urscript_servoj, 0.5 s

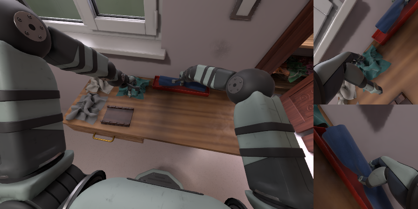R joints 111 -6 22 62 16 -7 -12, 687 -44 863, 6 2 -100, 98 19 6, 12, tips 14 28 104, 17 54 105, 3 52 105, -11 50 103. L joints 139 12 6 111 8 10 -9, 550 226 903, 1 -1 -100, -100 -1 -1, 81, tips 12 11 103, 18 -89 104, 4 -90 105, -11 -91 102. Torso joints 688. Base. Head 10 55. Camera 127 14 1410, 56 10 -82, 17 -98 0
servoj([1.9295, -0.1130, 0.3861, 1.0739, 0.2760, -0.1236, -0.2051]) # right
rq_move(217) # right
set_thumb([0.014, 0.028, 0.104]) # right
set_index([0.017, 0.054, 0.105]) # right
set_middle([0.003, 0.052, 0.105]) # right
set_ring([-0.011, 0.050, 0.103]) # right
servoj([2.4311, 0.2121, 0.0983, 1.9401, 0.1417, 0.1679, -0.1557]) # left
rq_move(0) # left
set_thumb([0.012, 0.011, 0.103]) # left
set_index([0.018, -0.089, 0.104]) # left
set_middle([0.004, -0.090, 0.105]) # left
set_ring([-0.011, -0.091, 0.102]) # left
set_torso([0.688])
set_base([0.000, 0.000, 0.0000])
set_head([0.1754, 0.9609])

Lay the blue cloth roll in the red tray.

servoj([1.8126, -0.1371, 0.3498, 0.8325, 0.2389, -0.2302, -0.2513]) # right
rq_move(255) # right
set_thumb([0.015, 0.043, 0.098]) # right
set_index([0.017, 0.045, 0.102]) # right
set_middle([0.003, 0.048, 0.103]) # right
set_ring([-0.011, 0.049, 0.102]) # right
servoj([2.4324, 0.2124, 0.0981, 1.9420, 0.1417, 0.1688, -0.1557]) # left
set_ring([-0.010, -0.090, 0.102]) # left
